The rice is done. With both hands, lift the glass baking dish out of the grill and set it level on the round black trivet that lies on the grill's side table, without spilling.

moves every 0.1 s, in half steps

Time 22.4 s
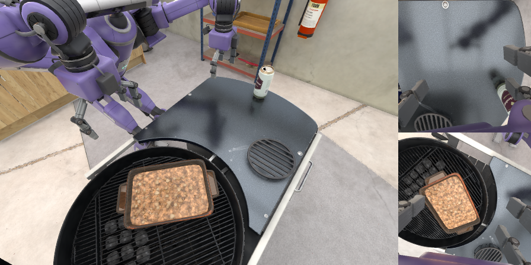C552 R441589333500600500546500589128e360545344 L521611424500600500546500589128e520563508

hold
R500496500 L500496500
R500486500e499498492 L500484500e504508496
R498472500e499490488 L498470500e505508494
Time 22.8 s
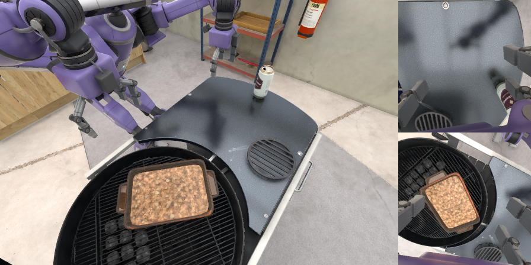C552 R441586333500600500546500589128e360545344 L521608424500600500546500589128e521564507

R498460500e501480488 L498460500e501494494
R498452502e503472492 L500454500e499486492
R500446500e502464498 L500448500500500498500e499482492
R502452500e502462500 L500454500e497478492
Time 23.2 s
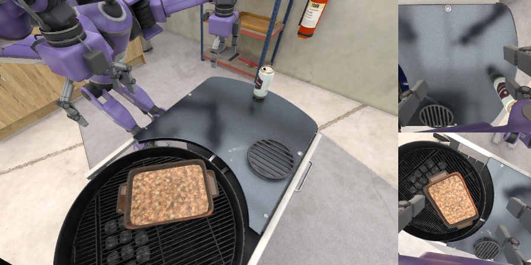C552 R441575333500600500546500589128e360538342 L521597425501600500546500589128e521561506

R500460500500500498500e498462502 L500458500e498474496
R500464500e496462502 L500462500e498476496
R500462500e498458504 L500462500e498474496
R502460500e500456504 L500460500e496472496
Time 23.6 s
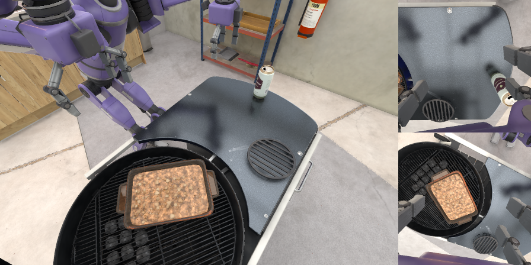C552 R441567333501600500546500589128e360530343 L521589425501600500546500589128e520555505

R500456500e501454506 L500458500e496472494
R500458500e501454506 L500458500e496474494
R500462500e501454506 L500462500e496474496
R500462500e501454506 L500462500e496472496
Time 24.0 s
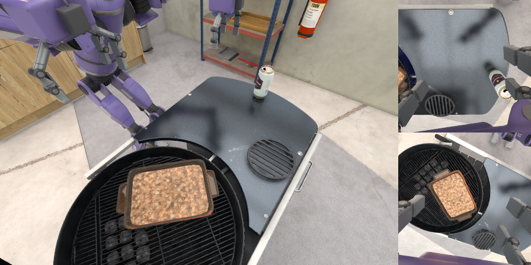C552 R441558333501600500546500589128e360519344 L521580425501600500546500589128e519549503

R500460500e501454506 L502462500e496474494
R500462500e501454506 L502462500e495476492
R502468500e500454504 L500468500e496480494
R502480500500500502500e500462502 L500482498500500502500e497488494
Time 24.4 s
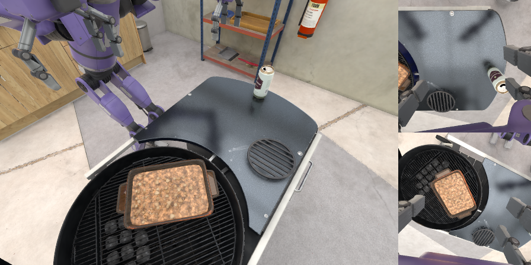C552 R441550333501600500546500589128e360509346 L521572425501600500546500589128e518544502

Re502482500 Le499504494
R502502498
hold
hold
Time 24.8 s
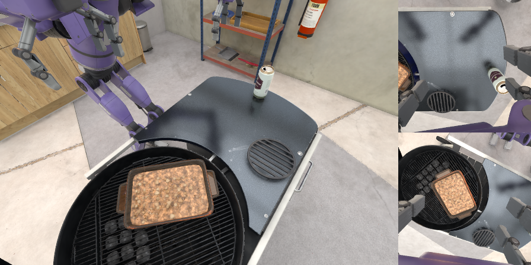C552 R442550333500600500546500589128e360507346 L521572424500600500546500589128e518545501

hold
R498500500 L498500498
R500506498500504498460 L497502494500498498460e498486504
R499516492500510496460 L491506485498496498460e498482502
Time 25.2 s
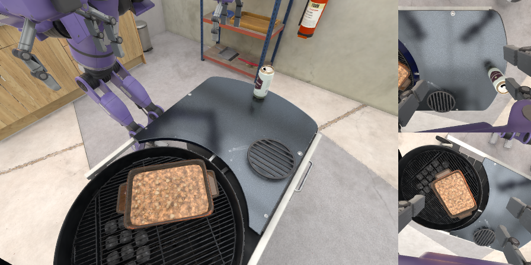C552 R442551332501600499548500588128e360508345 L521573424501600500545500589128e518544502

R497528486499514494460 L482508477494494497460e496476504
R494538482501518492500e485564465 L477512470494492495500e496476498
R496538482501520492500e494602450 L477512466492492495500e497476494
R498546482503520494460e517650436 L473522466494492495460e499494488
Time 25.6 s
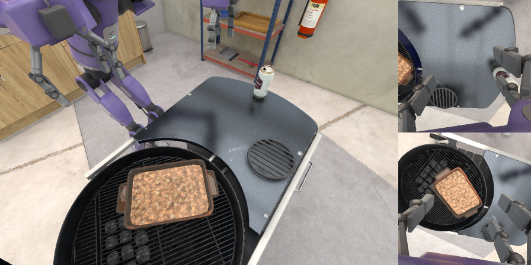C552 R441559329507600500560496580096e358522338 L516576417504600495539503592094e518539501

R502554476503530490460e516652448 L468518453489490493460e500500478
R499574468505542488460e492624475 L459532439487486491460
R495582460507548487461e468576497 L452538432485482489461
R497580460509550487500e460554505 L448540430485482487500
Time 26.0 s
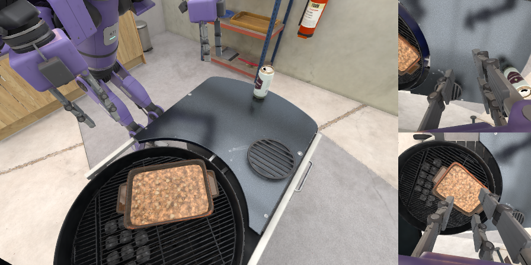C552 R441575322516599501581486557031e356549331 L507583404513598487529509595030e517541493

R501580460513552487500e468556505 L450544432485484489500
R504578457515554489500e480566504 L452546430483484489500
R506578455515556491500e484558505 L452552430485482489500
R506578453517558490500 L450552430485482489500
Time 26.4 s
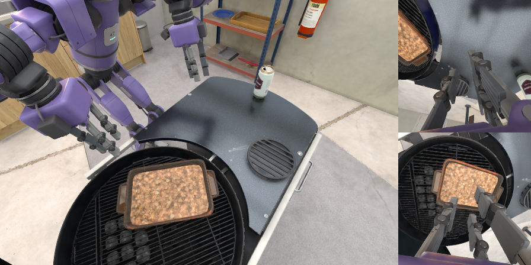C552 R442592312525597503595474517027e351562332 L496593388524595479518517597025e516546480

R508576453519558492500 L450550430483484487500
R506582455522560494500 L450562434485484489500
R512574451522564494500 L452560432485484489500
R512576449524566496500e514550503 L452564432485482489500
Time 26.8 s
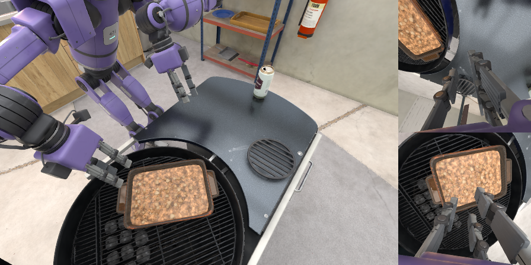C552 R443609302532595506590472468027e350571333 L485606373535589472507527596025e510553464

R514574449526566498500e524554502 L452566432485482487500
R516574448526566498500 L452570432485484487500
R518572446528570500500 L452572432483484489500
R518570446528570502500 L452572432483484489500
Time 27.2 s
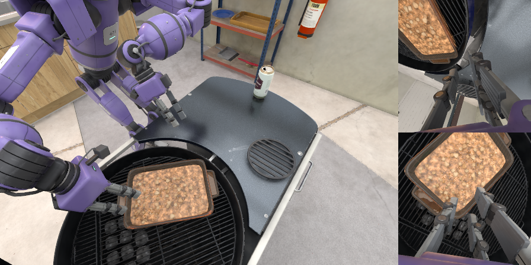C552 R447625290536593509561484423027e356581333 L475622358547582468498538593025e499563447

R520564448526568502500 L455572438485484489500
R518558452526562502500 L459568443487486489500
R515544463520550502500 L468554455489488491500
R514532473514538503500 L477540468494492495500
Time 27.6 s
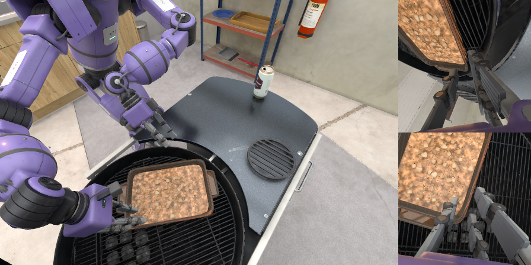C552 R450636282538592511527500404027e366588333 L467634347555576466492545589025e484574434

R509518483508524501500 L489524483496496496500
R503508492504512500500 L495512492
L500504496
hold
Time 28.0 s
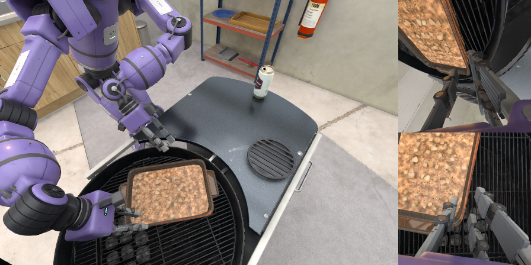C552 R451639279539592510516504401027e369589333 L465637345557575466491547588025e480576432

hold
R502506498 L506506497
R506514499 L511516493
R510524501 L521528488
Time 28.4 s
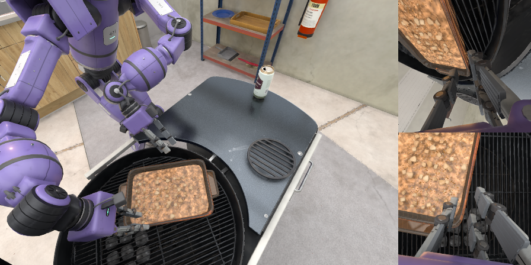C552 R452641279539592510516504401027e369589333 L467639344557575466491547588025e480577432

R514532501 L527536484498500502500e498512502
R516536503 L532544479e494514501
R518538504 L536546479e490518499
R516538505 L535544481500500500500e488520499
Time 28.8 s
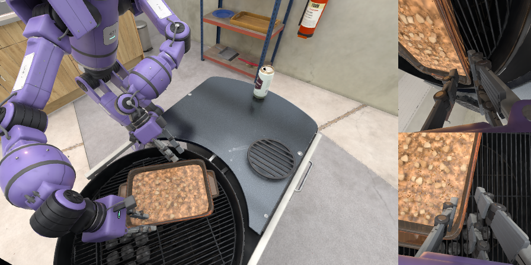C552 R455649280539592510516504401027e373593334 L474649339557575466490547588025e479581432

R514534503 L531540481e488518499
R510524503 L521530486
R506516501 L515518491
R502508500 L508508495
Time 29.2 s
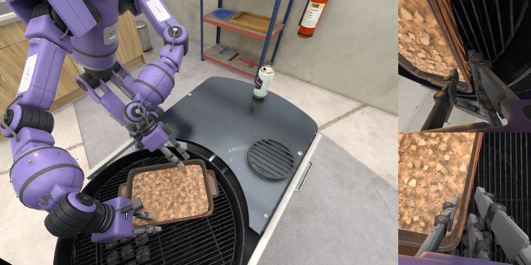C552 R457654280539592510516504401027e375595335 L479655337557575466490547588025e476584432

hold
R500500500
R500500500500500500473 L498500500500500500475
hold
hold
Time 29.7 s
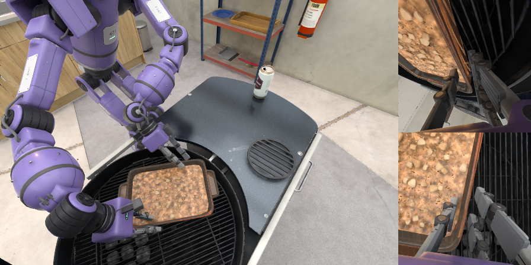C552 R457654280539592510516504401027e376596335 L479655337556575466490547588025e476584432

hold
hold
hold
hold
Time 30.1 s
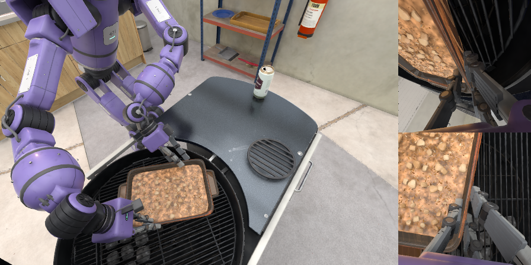C552 R457654280539592511515505401010e376596335 L479655337556575466490547588011e476584432

hold
R500498502
R500496502 L502496500
R500492500 L502492498
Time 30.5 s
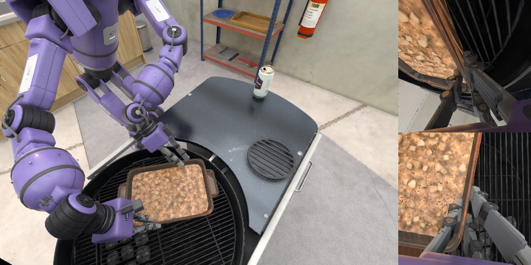C552 R457654280538592511516506401010e376595335 L478655337556576468492544590010e475584431

R500484500 L502482498
R500474500 L502472498
R498466500 L500458498
R496464502496500500500 L498454500
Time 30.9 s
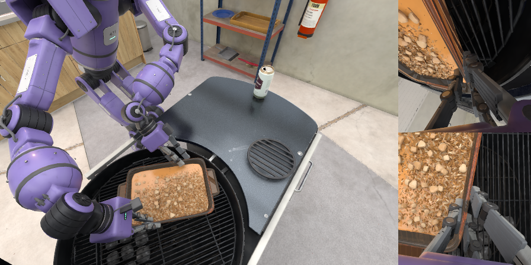C552 R457650280539591512516506401009e375594335 L479652337557576469491543590009e476582431

R498470502 L496452502
R498480500 L496462500
R498490498 L498474498e515492507
Le517494509
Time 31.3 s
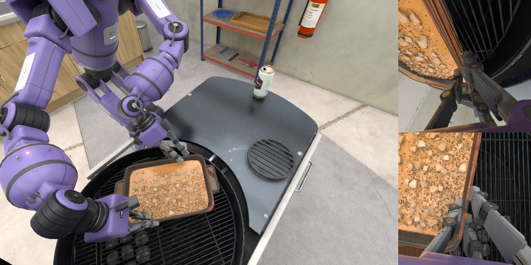C552 R457645280539591513516507401009e375592334 L479647337557576470491543590009e477579430

hold
hold
hold
hold
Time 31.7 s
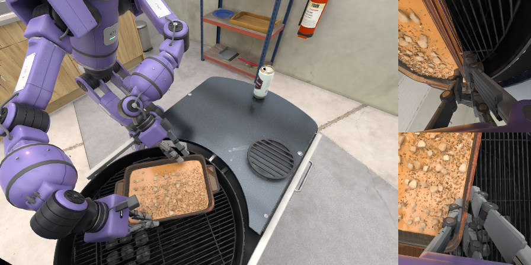C552 R457645280539591513516507401009e375592334 L479647337557576469491543590009e477579430

hold
R498494502 L496484502
R498490502 L496478502
R500482500 L498470500
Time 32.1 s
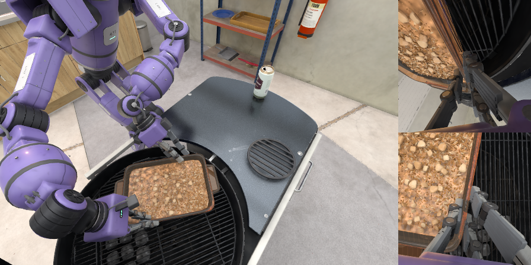C552 R457645280539591513516507401009e375592334 L479646337557576469491543590009e478578430

R500476502 L500466500
R504470504 L506460501
R511468507 L512458505488500503500
R521466510494502501500 L523454508e538482523
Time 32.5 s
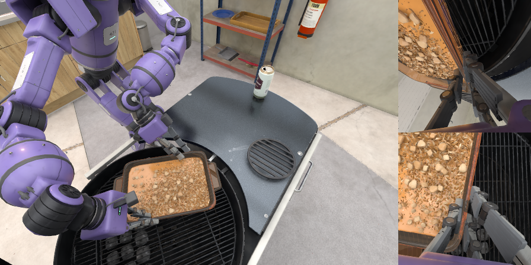C552 R459639281539591512515507401009e375590333 L480640337557576469492543590009e480576431

R529468514494504501500 L535456511488502503500e545480528
R542472519492504501500 L549460514488502503500e551480538
R552474524492506503500 L562464517488504503500e556484545
R563482529494506503500 L574470522488506503500e561488553
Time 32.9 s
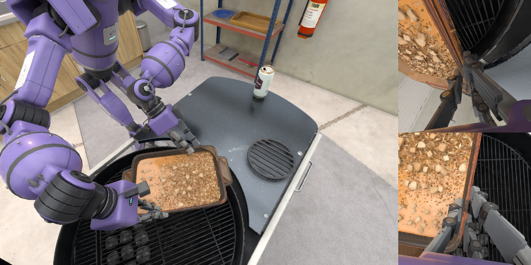C552 R467633284539591511512507401009e380588332 L491634340555576467495543590009e489571437

R571486532494508501500 L584474523488506503500e559488557
R577492534492508501500 L592480524488506503500e558492563
R581496535492508501500 L599484526488506503500e556494567
R584500539494510503500 L601488530488508503500e552496564
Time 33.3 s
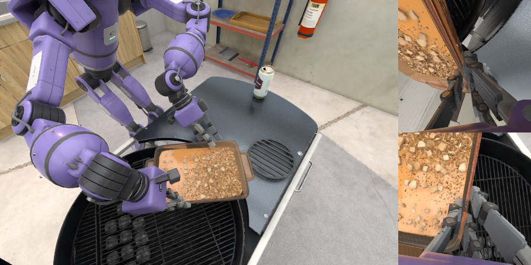C552 R484631291540591508505507400009e391590333 L511632345553576463501543590009e499569448

R586498539494510503500 L603488529488508503500e545498562
R586496539494510501500 L603486527488506503500e539496561
R584496539494510501500 L603486527488506503500e535496555
R584498541494510503500 L601486530488508503500e530498552
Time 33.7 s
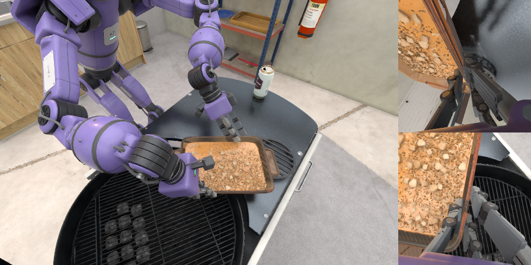C552 R503631299540591505497507400009e405591337 L535633351550576459508543590009e506567459

R586496539494510503500 L601484528488508503500e526500546
R586496539494510501500 L601484528488508503500e519502538
R582500539494510503500 L599486528488506503500e515506531
R577496538494508503500 L594484524488506505500e512506521
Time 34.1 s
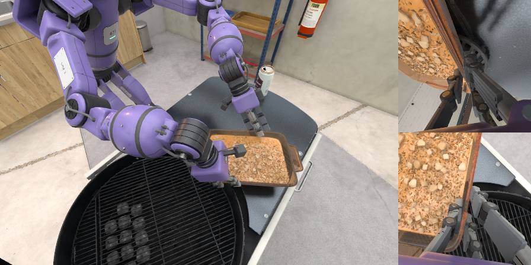C552 R522631308541591502489507401009e422589343 L558632356546576455516543589009e509567465

R571498536494508503500 L586486525488506505500e507508513
R563500531494508501500 L576486522488504503500e503512506
R552498526494506501500 L566486516488504503500e500512498
R538506521494506503500 L547494514490502505500e497516492
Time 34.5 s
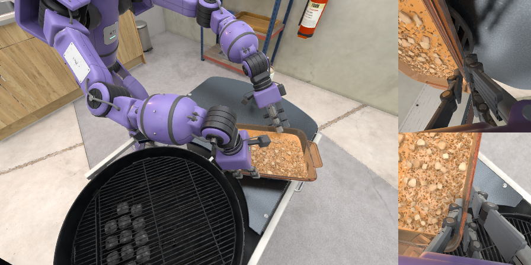C552 R537632315541591499483507402009e435586349 L575633361543576452522543588009e508569463

R529508516494504503500 L537498511490500505500e497510494
R521508510 L527496506490500505500
R511510507494502503500 L514498505490500505500
R502510504 L504498502
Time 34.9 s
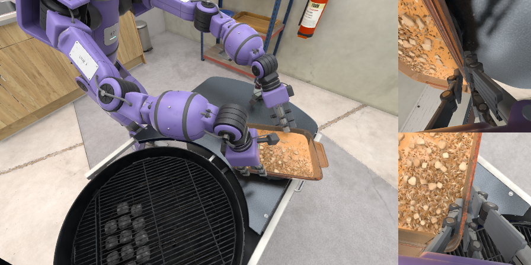C552 R543634317541591498480506402009e441585353 L582636363542576451523543587009e506572459

R498510502 L500498502
R496510502 L498498500
R496508502 L498496502
R496506502 L496494502
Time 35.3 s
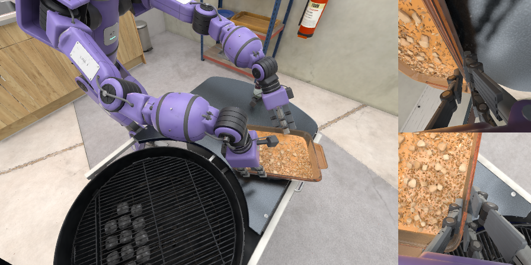C552 R543637317541591497480506402009e441586354 L583638363542576451524543587009e505573458

R496506502 L498494500
L498496500
R498506500494500503500
hold
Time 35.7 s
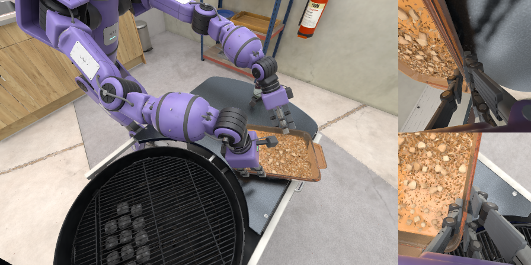C552 R543637318541591498480507402009e441586354 L583638363542577451523543587009e504573457

hold
hold
hold
hold
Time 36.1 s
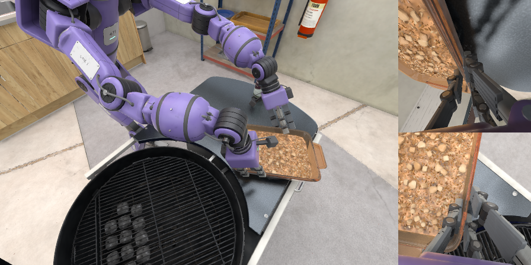C552 R543637318541591498480507402009e441586354 L582638363542577451523543587009e504574457

R498504500494500503517 L502504496488498505517
hold
hold
hold
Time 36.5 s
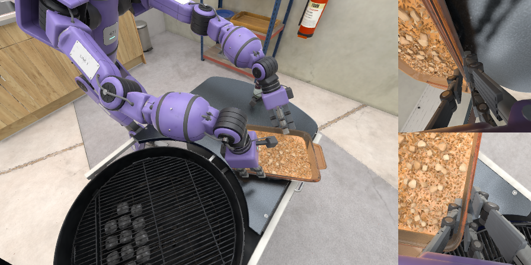C552 R543637318540592498480507402012e441586354 L582638363541577451524543587010e503574456

hold
hold
hold
R498494498 L498498504
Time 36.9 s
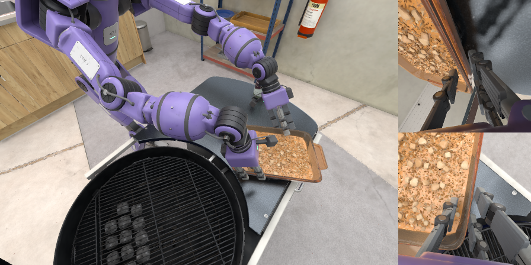C552 R543638318540592496480504402026e441586354 L583638363541575448522547585026e504575458

R494488499 L495492506
R490474501 L489480513
R484462501e488514497 L482470520
R480450502e490520503 L478454526
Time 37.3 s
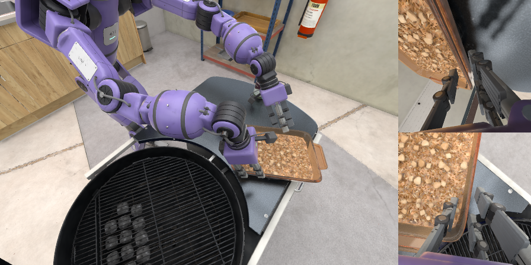C552 R541634318540592496480504402026e439587353 L581635364541575448522548585026e509572466

R476442502e492514501 L474444530
R474432500e494506499 L474430530
R476430502e498500498 L474422528e523446554
R482440502e502494500 L480430522e515452539
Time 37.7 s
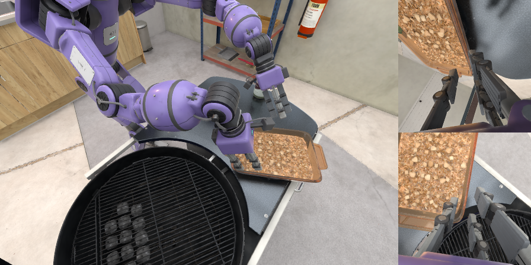C552 R536621318540592496480504402026e438589353 L576622371541575448522548585026e516562480

R488456501e504492500 L487448515
R496478500 L495472506
hold
hold
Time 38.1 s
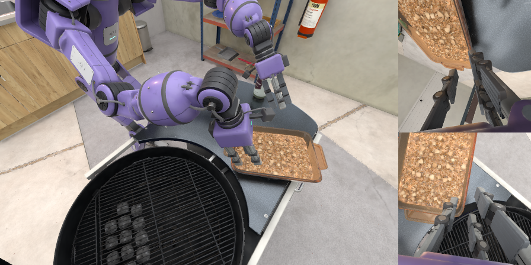C552 R533613318540592496480504402026e438588353 L573613374541575448522548585026e517558484

hold
hold
hold
L500500500
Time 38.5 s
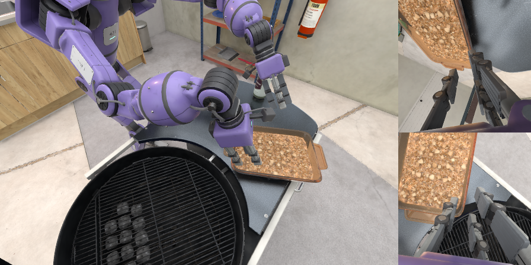C552 R533613318540592496480504402026e438588353 L573613374541575448522548585026e517558484

hold
hold
hold
hold
